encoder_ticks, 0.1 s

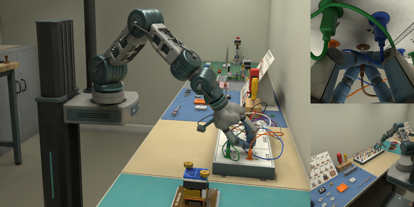R joints 74 -41 40 95 -26 16 -77, 621 -337 78, 58 11 -81, 42 80 42, 7, tips 0 -8 156, 9 0 157, 0 18 155, -18 0 155. Torso joints 556. Base. Camera 492 -1611 525, -14 96 -24, 99 14 1
2895,1587,2509,3128,1755,2225,1177,7,0,-8,156,9,0,157,0,18,155,-18,0,155,556,0,0,2048

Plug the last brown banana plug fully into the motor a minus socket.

2901,1586,2520,3132,1739,2195,1171,0,0,8,147,-18,0,138,0,-4,142,4,0,142,556,0,0,2048
